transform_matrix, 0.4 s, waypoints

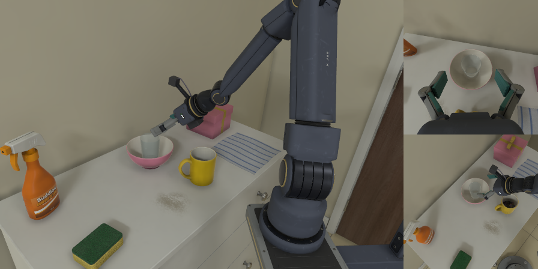R 477 276 154, 39 67 -64, 86 -51 0, 96. Camera -309 250 574, 86 -10 -49, -8 -99 6
matrix: 0.322 0.863 0.389 0.477 0.548 -0.505 0.667 0.276 0.772 -0.002 -0.636 0.154; gripper: 0.096

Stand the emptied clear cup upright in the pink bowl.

matrix: 0.322 0.864 0.387 0.476 0.547 -0.503 0.669 0.273 0.773 -0.004 -0.634 0.161
